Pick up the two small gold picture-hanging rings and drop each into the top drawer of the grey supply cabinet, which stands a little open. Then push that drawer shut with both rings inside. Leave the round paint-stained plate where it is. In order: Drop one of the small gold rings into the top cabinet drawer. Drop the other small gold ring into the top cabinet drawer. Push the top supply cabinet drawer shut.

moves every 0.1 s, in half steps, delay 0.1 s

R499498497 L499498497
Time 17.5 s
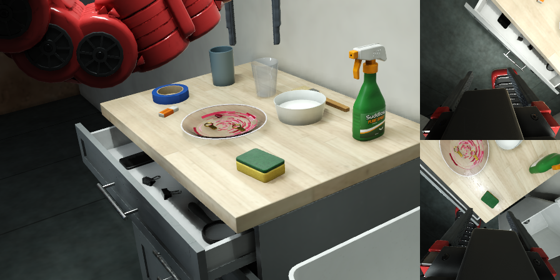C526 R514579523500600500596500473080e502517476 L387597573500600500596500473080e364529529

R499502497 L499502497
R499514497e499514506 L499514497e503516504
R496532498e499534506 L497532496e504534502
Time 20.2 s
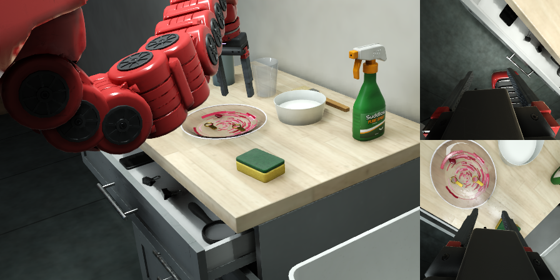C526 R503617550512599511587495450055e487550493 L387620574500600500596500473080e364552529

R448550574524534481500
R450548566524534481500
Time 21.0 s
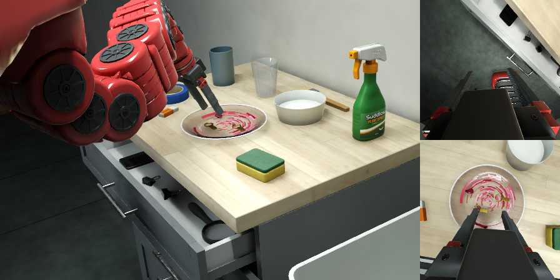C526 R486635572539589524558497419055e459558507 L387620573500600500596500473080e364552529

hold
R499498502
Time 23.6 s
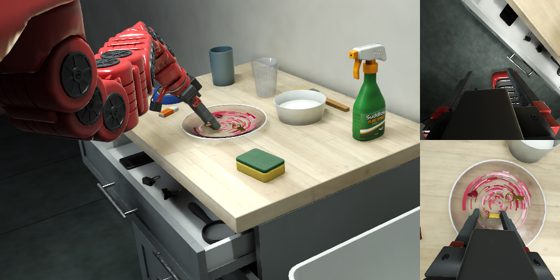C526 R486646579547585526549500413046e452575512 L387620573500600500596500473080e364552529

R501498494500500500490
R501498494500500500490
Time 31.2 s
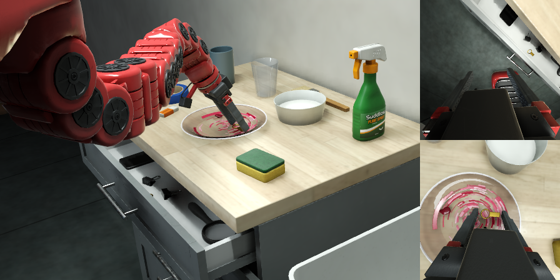C526 R504646572542588520548496413055e465577509 L387620573500600500596500473080e364552529

hold
hold
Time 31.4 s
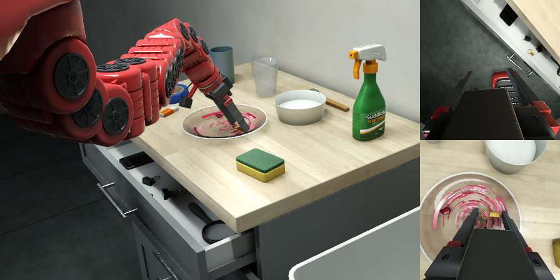C526 R504646572542588520549497413055e466577509 L387620573500600500596500473080e364552529

R500498496500500500460
R500498496500500500460
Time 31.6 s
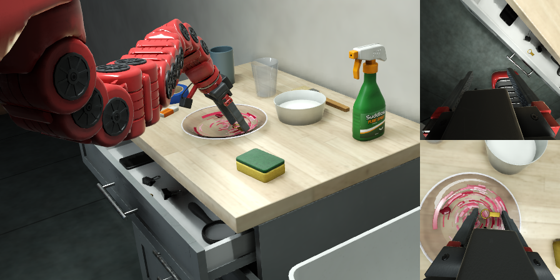C526 R504646572542588521549497413055e466577509 L387620573500600500596500473080e364552529

R500498496500500500460
R500498496500500500490
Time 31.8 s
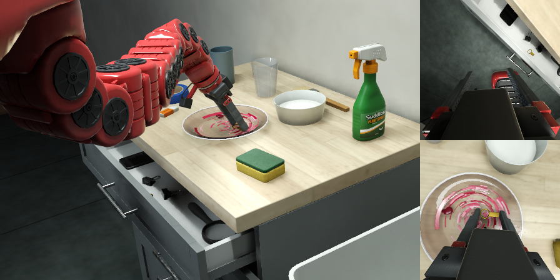C526 R504646572542588521549497413045e466577509 L387620573500600500596500473080e364552529

R500498496501500498490
R500498496501500498490
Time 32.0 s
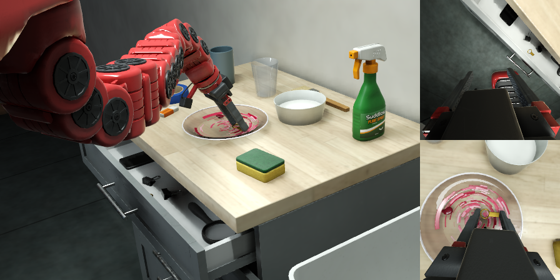C526 R504646572542588521549497413045e466577509 L387620573500600500596500473080e364552529

hold
R500498496
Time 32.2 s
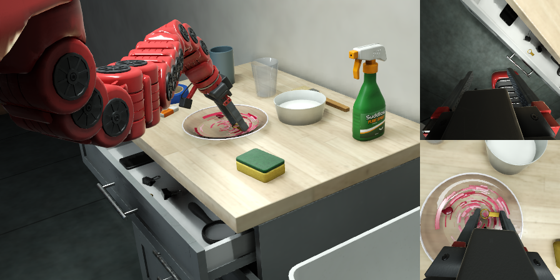C526 R504646572543588521549497413045e466578508 L387620573500600500596500473080e364552529

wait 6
R498498495
hold
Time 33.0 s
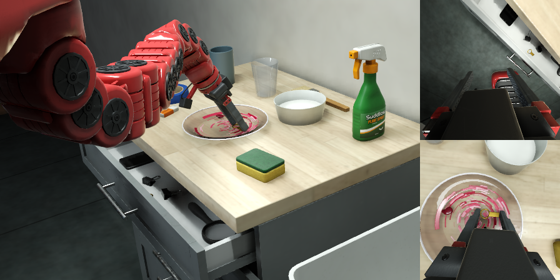C526 R504646572543588521549497413045e466578508 L387620573500600500596500473080e364552529

hold
hold
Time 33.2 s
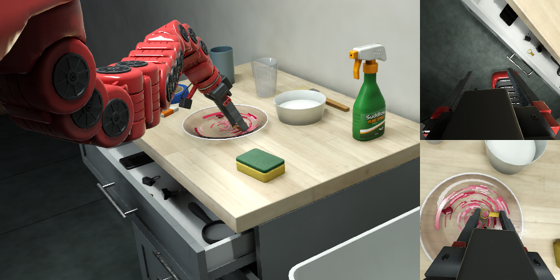C526 R504646572543588521549497413045e466578508 L387620573500600500596500473080e364552529

R479472484499500502500e497490489
R456446471
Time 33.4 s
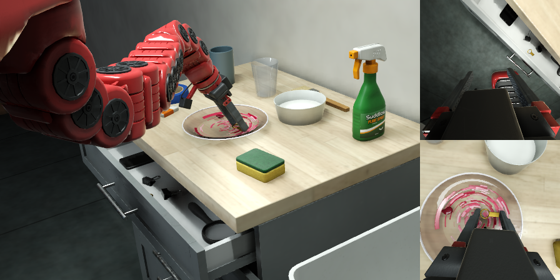C526 R504646572543588521549497413045e466578508 L387620573500600500596500473080e364552529

R427432455498500504500
R407438444497500505500 L500496496
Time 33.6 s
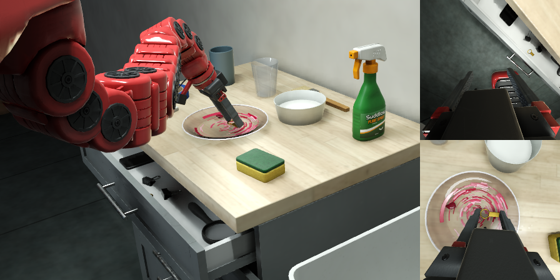C526 R500641569542588521549498413045e465579505 L387620573500600500596500473080e364552529

R391460438494500506500
R383478435493500508500e404520463
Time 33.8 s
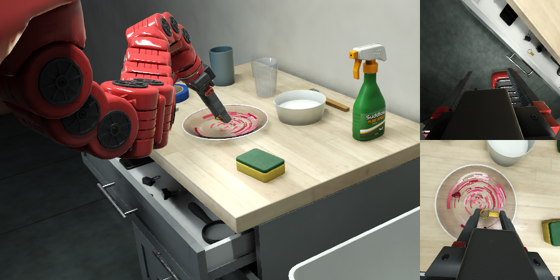C526 R491636564540589522549499413045e460580501 L387620573500600500596500473080e364552529

R378492431494500511500e379534468
R379496429494500511500e362538472 L498498499
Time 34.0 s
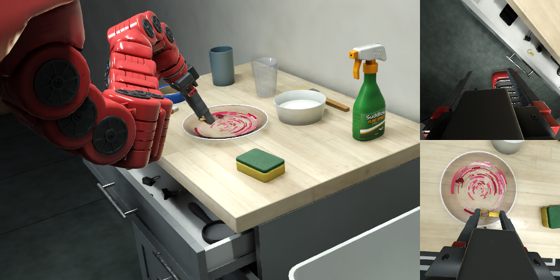C526 R481634559538590521549499413045e452581497 L387620573500600500596500473080e364552529

R379502425492502510500e357536474
R378504426493502508500e360534473
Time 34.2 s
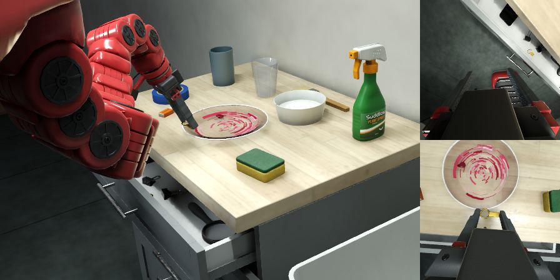C526 R473634554535592520550501413045e440584494 L387620573500600500596500473080e365552529

R390514435494502506500e381536476
R406530444494500503500e407538474
